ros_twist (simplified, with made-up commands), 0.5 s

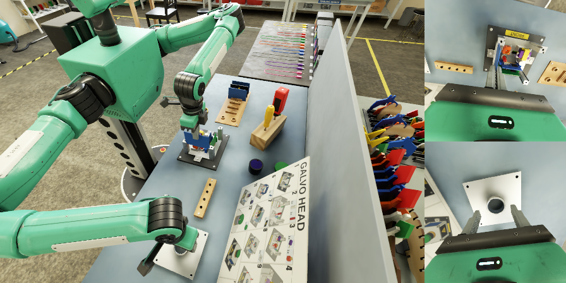R 516 -484 48, 0 1 -100, -100 0 0, 70. L 437 -153 145, 1 0 -100, 0 100 0, 2. Base. Camera 669 -586 666, -24 61 -75, 94 33 -3

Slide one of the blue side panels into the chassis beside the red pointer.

right_twist: {linear: {x: 0.000, y: 0.000, z: 0.000}, angular: {x: 0.00, y: 0.00, z: 0.00}}
right_gripper: {position: 0.070}
left_twist: {linear: {x: 0.001, y: 0.000, z: -0.078}, angular: {x: 0.00, y: 0.00, z: 0.00}}
left_gripper: {position: 0.000}
cmd_vel: {linear: {x: 0.000, y: 0.000}, angular: {z: 0.000}}
